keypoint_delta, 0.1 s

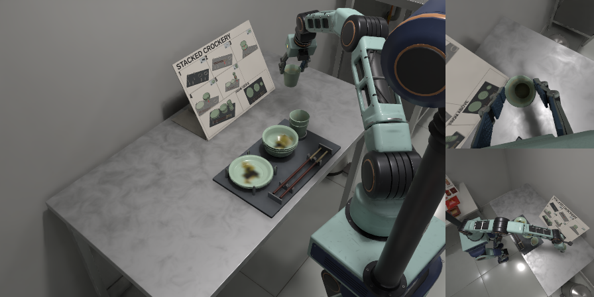R 254 900 1404, -6 90 44, 99 0 14, 68. Base. Camera 1041, -1 69 73, 100 2 0

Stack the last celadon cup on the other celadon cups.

R499464466511500501493500495
